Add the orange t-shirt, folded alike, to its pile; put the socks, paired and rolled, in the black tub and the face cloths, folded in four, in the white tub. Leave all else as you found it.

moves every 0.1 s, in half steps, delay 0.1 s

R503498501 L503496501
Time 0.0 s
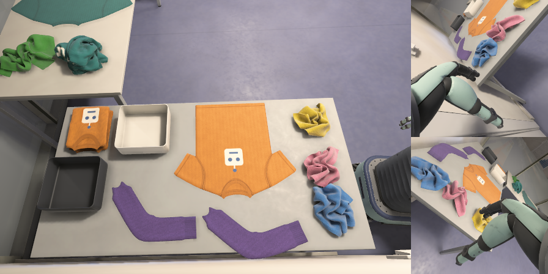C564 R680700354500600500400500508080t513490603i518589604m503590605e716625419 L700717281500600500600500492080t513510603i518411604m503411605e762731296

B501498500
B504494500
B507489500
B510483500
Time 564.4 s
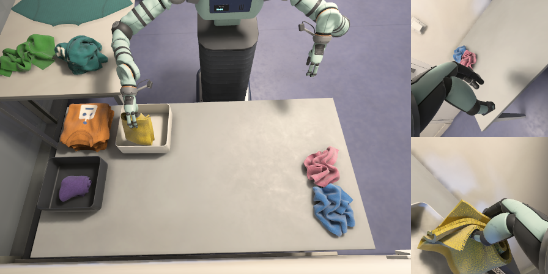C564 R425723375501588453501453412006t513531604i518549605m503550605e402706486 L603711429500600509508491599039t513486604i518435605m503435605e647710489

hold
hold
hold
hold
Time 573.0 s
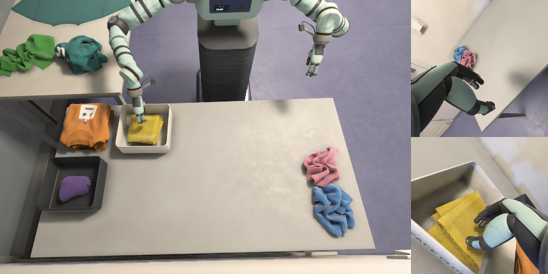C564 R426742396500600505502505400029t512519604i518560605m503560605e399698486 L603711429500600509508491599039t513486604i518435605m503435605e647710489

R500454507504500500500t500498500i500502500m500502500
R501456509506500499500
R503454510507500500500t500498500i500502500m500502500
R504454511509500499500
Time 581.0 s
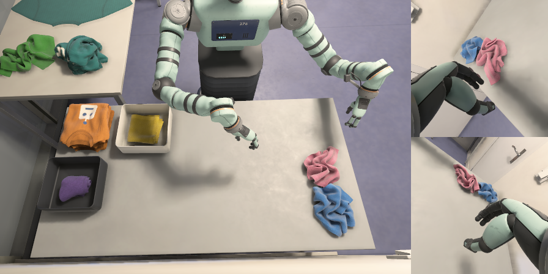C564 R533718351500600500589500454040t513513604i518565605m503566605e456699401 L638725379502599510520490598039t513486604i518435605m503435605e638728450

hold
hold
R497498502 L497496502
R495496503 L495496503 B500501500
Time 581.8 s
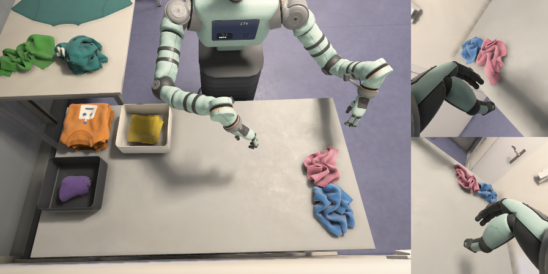C564 R532718351500600500589500454040t513513604i518565605m503566605e456699401 L638725379502599510520490598039t513486604i518435605m503435605e639728450

R484496504 L484496504 B501507500
R481496504 L482496505 B501508500
R480496505 L480496505 B501508500
R478498506 L479496503 B501509501
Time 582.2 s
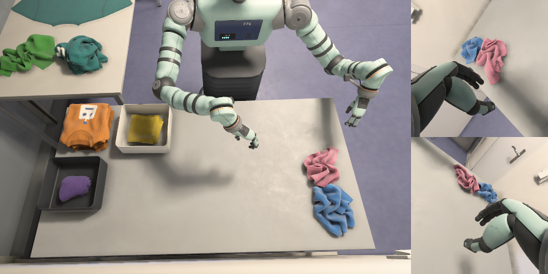C564 R532718351500600500589500454040t513513604i518565605m503566605e456700401 L638725379502599510520490598039t513486604i518435605m503435605e644728450

R475498505 L475496505 B502511501
R475496505 L475496505e493506495 B502512500
R475498505 L475498505e492506493 B502512500
R471498505 L472498507e495504496 B502513500
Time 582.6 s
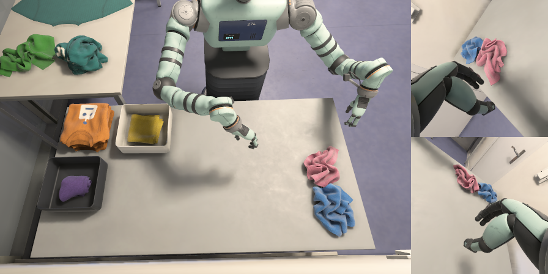C564 R533718351500600500589500454040t513513604i518565605m503566605e457700402 L638725379502599510519490598039t513486604i518435605m503435605e648729449

R469496506 L469496506e498500497 B502513500
R469496506 L469494506e497500495 B502514500
R467496507 L467494507 B502515501
R467498507 L468498504 B502515501
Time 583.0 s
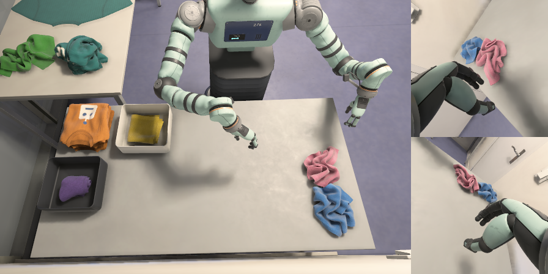C564 R532718351500600500589500454040t513513604i518565605m503566605e458701402 L638725379502599510519490598039t513486604i518435605m503435605e653729449

R467498507 L468498504 B503515500
R465496506 L465496506 B503516500
R465498506 L465496506 B503517500
R466496508 L466496508e492502491 B502517500
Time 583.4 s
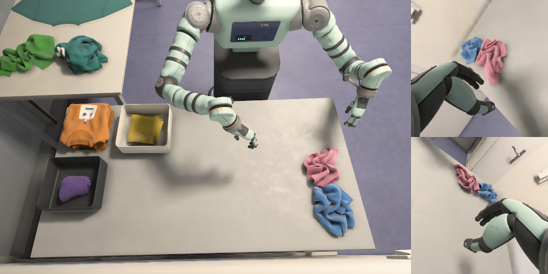C564 R532718351500600500589500454040t513513604i518565605m503566605e459701404 L637725379502599510519490598039t513486604i518435605m503435605e662728447

R466496508 L467496507 B502516500
R463496507 L465496506 B503516501
R463498507 L462496506 B503517501
R464500505 L464498505 B502517500
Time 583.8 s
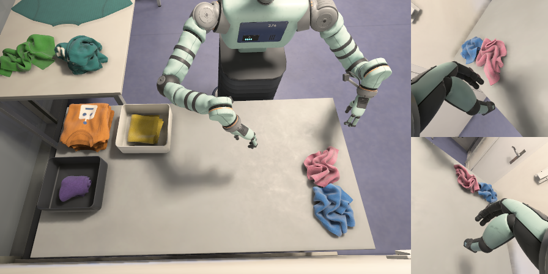C564 R532717351500600500589500454040t513513604i518565605m503566605e461701406 L637725379502599510519490598039t513486604i518435605m503435605e669728444

R466496505 L467498507e492500486 B502516500
R467494510 L466496508 B503516501
R466498508 L465494506500502500500 B503516501
R468498504 L468496504 B502516500
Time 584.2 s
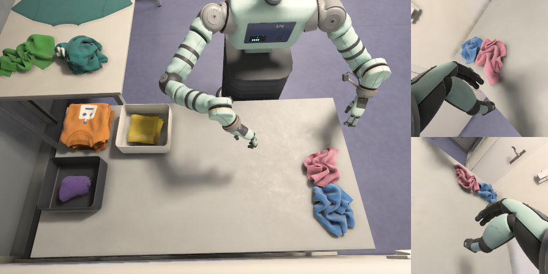C564 R532718352500600500589500455040t513513604i518565605m503566605e463701408 L637725379502599510519490598039t513486604i518435605m503435605e676727441

R468498504500502500500 L469498506 B502515500
R467496507 L470496508 B503515500
R470496508e488506511 L469496506e488500484 B503514500
R471498505 L471498505 B502513500
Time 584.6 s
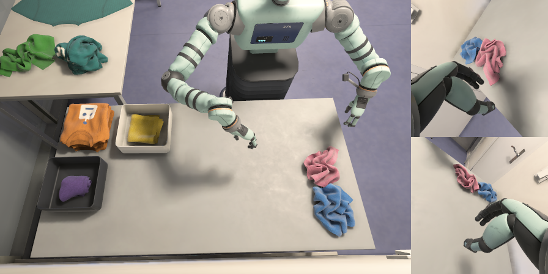C564 R531718351500600500589500454040t513513604i518565605m503566605e465701411 L637725379503599510520490598039t513486604i518435605m503435605e682725437

R472498504 L472496504 B502513500
R474496508 L475494505 B502513500
R476498507 L478496506 B502511501
R478498506 L478498506 B501510501
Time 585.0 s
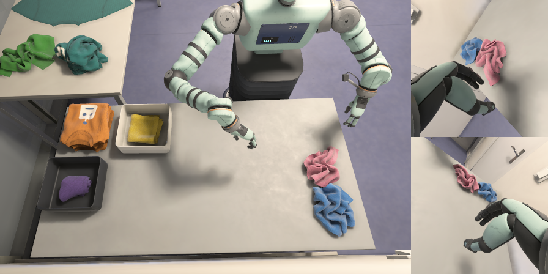C564 R531718351500600500589500454040t513513604i518565605m503566605e468701413 L637725379503599510520490598039t513486604i518435605m503435605e687724434

R480498505 L477496504 B501510500
R481496504 L481496504e489504488 B501509500
R484496504 L486496503 B501507500
R486498503 L486498503 B501507500
